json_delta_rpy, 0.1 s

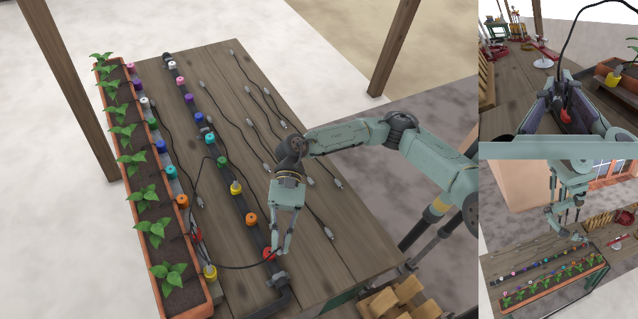R 659 -167 114, 55 80 -24, 83 -56 1, 11. Base. Camera 885 103 841, -26 -57 -78, -91 41 0

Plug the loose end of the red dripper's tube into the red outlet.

{"arm": {"position": {"x": 1.7, "y": -7.0, "z": -2.3}, "rotation": {"roll": 1.2, "pitch": -0.9, "yaw": -1.9}, "grip": 0.00}}
